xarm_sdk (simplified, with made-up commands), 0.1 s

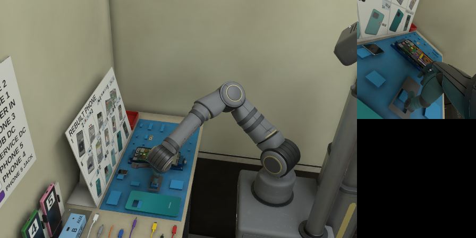R 468 45 16, 12 0 -99, -1 -100 0, 26, tips 13 12 90, 13 66 92, 6 37 62. Base. Camera 265 979 928, 12 -81 -57, -99 -16 3
arm.set_servo_cartesian([467.9, 45.2, 15.7, 179.9, -6.9, -0.6])
arm.set_gripper_position(277)
arm.move_thumb(13.5, 12.4, 90.3)
arm.move_index(13.1, 65.9, 91.7)
arm.move_middle(5.6, 36.6, 62.5)
base.move(0.0, 0.0, 0.0)

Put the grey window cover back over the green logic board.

arm.set_servo_cartesian([467.8, 45.7, 10.4, 180.0, -6.8, -0.5])
arm.set_gripper_position(275)
arm.move_thumb(13.4, 12.2, 90.3)
arm.move_index(13.1, 66.0, 91.7)
arm.move_middle(5.6, 36.7, 61.8)
